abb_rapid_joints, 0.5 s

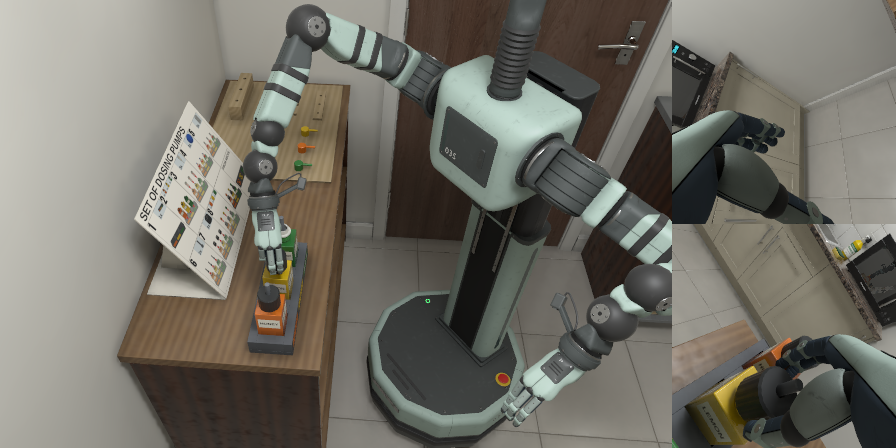R joints 127 21 20 97 -6 -19 -68, 534 -114 159, 0 0 -100, 45 89 0, 55, tips 13 5 105, 20 73 106, 5 73 105, -8 34 55. L joints 128 113 76 133 80 8 -73, 341 419 192, 1 1 -100, -100 5 -1, 81, tips 13 10 103, 18 -89 104, 3 -89 105, -11 -90 102. Torso joints 777. Base. Camera 849 584 1067, -38 -57 -73, -83 56 0
T_ROB_R: MoveAbsJ [127.2,21.4,20.1,97.4,-6.3,-18.8,-68.3], vmax, fine, tool0;
T_ROB_R: g_MoveTo 55.1;
T_ROB_R: Set_thumb [12.7,5.3,104.7];
T_ROB_R: Set_index [20.1,73.2,105.6];
T_ROB_R: Set_middle [5.4,72.9,105.2];
T_ROB_R: Set_ring [-8.3,33.8,55.3];
T_ROB_L: MoveAbsJ [127.8,112.5,76.5,132.6,79.7,7.7,-73.4], vmax, fine, tool0;
T_ROB_L: g_MoveTo 80.6;
T_ROB_L: Set_thumb [12.6,10.3,103.3];
T_ROB_L: Set_index [17.7,-89.0,104.3];
T_ROB_L: Set_middle [3.3,-89.5,105.3];
T_ROB_L: Set_ring [-10.6,-90.1,102.1];
Set_torso [776.6];
Set_base [0.0,0.0,0.0];

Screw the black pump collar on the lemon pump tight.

T_ROB_R: MoveAbsJ [112.2,11.9,18.9,63.3,-25.8,-69.0,-99.6], vmax, fine, tool0;
T_ROB_R: g_MoveTo 55.5;
T_ROB_R: Set_thumb [12.7,4.8,104.2];
T_ROB_R: Set_index [20.1,72.6,105.6];
T_ROB_R: Set_ring [-8.3,34.1,54.6];
T_ROB_L: MoveAbsJ [127.8,112.6,76.6,132.7,79.8,7.6,-73.4], vmax, fine, tool0;
Set_base [0.0,-0.1,0.0];
